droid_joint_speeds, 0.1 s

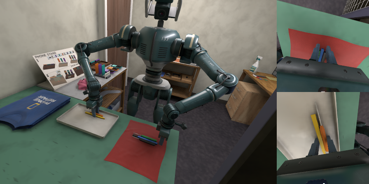R joints 63 52 -101 99 -113 61 143, 401 -258 819, 0 2 -100, -100 -2 0, 26. L joints 70 41 -103 91 -106 64 -34, 444 201 837, -1 -2 -100, 100 0 -1, 22. Torso joints 494. Base. Camera 979 195 1417, -83 -25 -49, -35 93 11

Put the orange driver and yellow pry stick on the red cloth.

[0.00, 0.00, 0.00, -0.02, 0.01, -0.01, -0.02, 0.80, -0.06, 0.67, 0.18, 0.59, 0.35, -0.33, -0.33, 0.77, 0.000, 0.000, 0.000, 0.00]
